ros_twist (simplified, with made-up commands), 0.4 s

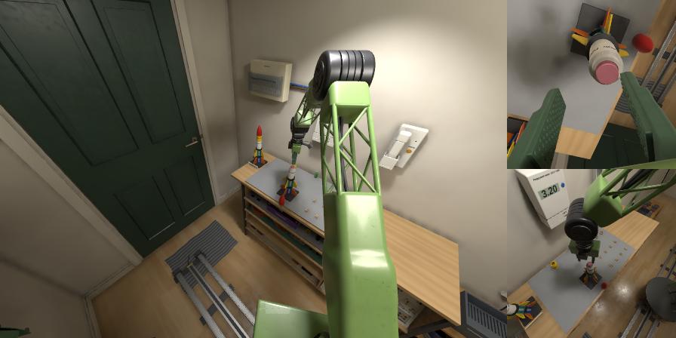R 926 120 295, 0 -1 -100, -100 -1 0, 55. Base. Camera 24 211 931, 76 14 -63, 18 -98 0

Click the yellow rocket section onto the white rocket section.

twist: {linear: {x: 0.099, y: -0.001, z: 0.008}, angular: {x: -0.08, y: -0.03, z: 0.18}}
gripper: {position: 0.056}
cmd_vel: {linear: {x: 0.000, y: 0.000}, angular: {z: 0.000}}
